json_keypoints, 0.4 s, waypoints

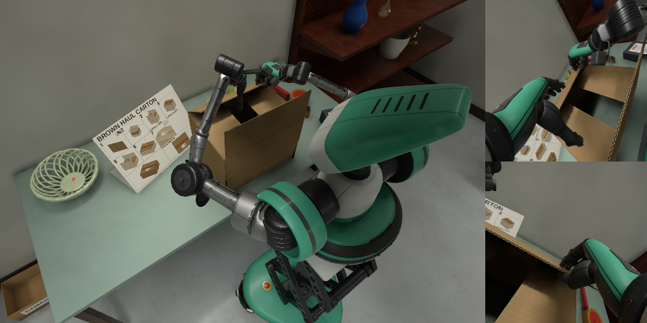R 583 -139 353, 39 14 -91, 92 1 39, 10, tips 15 32 125, 21 55 126, 4 58 127, -13 56 122, -27 61 109. L 473 32 451, 0 -7 -100, -78 63 -5, 96, tips 15 17 120, 21 -109 123, 4 -107 124, -13 -104 121, -28 -97 106. Base. Camera -162 478 1104, 49 -35 -80, -58 -82 1
{"right": {"points": [536.1, -156.1, 462.2, 568.8, -139.1, 347.0, 596.6, -138.9, 358.9], "thumb": [15.0, 31.6, 124.8], "index": [21.1, 55.5, 125.8], "middle": [3.5, 58.3, 126.7], "ring": [-12.7, 56.2, 121.8], "little": [-27.1, 60.6, 109.1]}, "left": {"points": [472.9, 40.5, 570.9, 428.2, 68.2, 448.4, 518.5, -4.3, 453.9], "thumb": [15.0, 16.9, 120.2], "index": [20.8, -108.8, 122.8], "middle": [4.1, -107.2, 124.4], "ring": [-12.7, -103.6, 121.5], "little": [-27.7, -96.6, 106.3]}, "base": [0.0, 0.0, 0.000]}

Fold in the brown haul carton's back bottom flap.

{"right": {"points": [546.4, -158.2, 457.5, 552.6, -141.2, 337.0, 593.7, -140.8, 346.5], "thumb": [14.9, 25.1, 123.9], "index": [20.9, 67.8, 125.2], "middle": [3.5, 68.1, 126.0], "ring": [-12.9, 64.8, 121.6], "little": [-27.1, 70.1, 109.2]}, "left": {"points": [441.9, 51.2, 587.2, 397.5, 55.6, 465.3, 490.4, 21.3, 470.5], "thumb": [14.9, 1.9, 124.7], "index": [20.8, -90.7, 125.5], "middle": [4.1, -87.8, 125.4], "ring": [-12.7, -84.3, 121.6], "little": [-27.7, -79.1, 108.9]}, "base": [0.2, 0.0, 0.000]}
